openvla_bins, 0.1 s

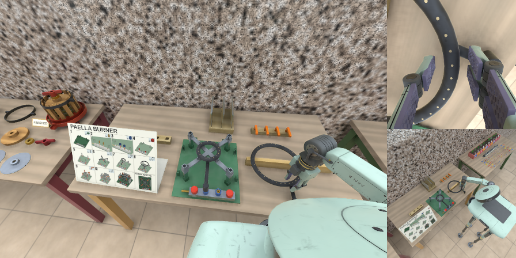R 429 230 749, 3 70 72, 28 68 -68, 42. Base. Camera 785, -3 -70 -72

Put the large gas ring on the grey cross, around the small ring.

128 130 130 128 128 128 4 128 128 128
